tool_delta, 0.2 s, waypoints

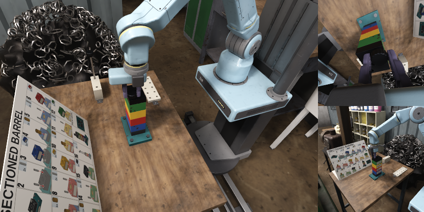R -42 442 484, 0 100 0, -98 0 -21, 29. Base. Camera 667, 5 72 70, 100 -7 0

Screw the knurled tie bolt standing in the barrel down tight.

R511506500500500605490 B500501500
